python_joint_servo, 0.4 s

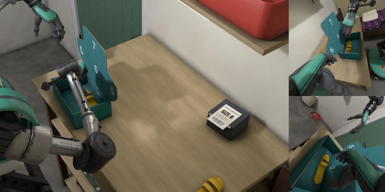R joints 52 11 -75 105 32 -64 -5, 385 169 935, 38 -2 -92, 11 99 2, 72, tips 15 3 125, 21 90 126, 3 90 125, -13 90 122, -28 92 108. L joints 0 57 26 87 93 -99 -57, 369 475 988, -13 -11 -99, -61 79 -1, 93, tips 15 7 124, 21 -101 125, 4 -101 126, -13 -101 122, -28 -101 104. Torso joints 324. Base. Camera -7 -961 1978, 37 63 -68, 86 -51 0
right.servo_j([0.914, 0.199, -1.313, 1.825, 0.562, -1.118, -0.090])
right.gripper.move(0.072)
right.move_thumb(0.015, 0.003, 0.125)
right.move_index(0.021, 0.090, 0.126)
right.move_middle(0.003, 0.090, 0.125)
right.move_ring(-0.013, 0.090, 0.122)
right.move_little(-0.028, 0.092, 0.108)
left.servo_j([0.006, 0.991, 0.449, 1.526, 1.614, -1.721, -0.995])
left.gripper.move(0.093)
left.move_thumb(0.015, 0.007, 0.124)
left.move_index(0.021, -0.101, 0.125)
left.move_middle(0.004, -0.101, 0.126)
left.move_ring(-0.013, -0.101, 0.122)
left.move_little(-0.028, -0.101, 0.104)
torso.move(0.324)
base.move(0.000, 0.000, 0.000)

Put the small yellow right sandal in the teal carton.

right.servo_j([0.841, 0.486, -1.242, 2.102, 0.542, -1.190, 0.064])
right.gripper.move(0.073)
right.move_thumb(0.015, 0.003, 0.124)
right.move_index(0.021, 0.091, 0.125)
right.move_middle(0.003, 0.091, 0.125)
left.servo_j([0.006, 0.992, 0.450, 1.528, 1.614, -1.721, -0.994])
left.gripper.move(0.092)
left.move_little(-0.027, -0.101, 0.104)
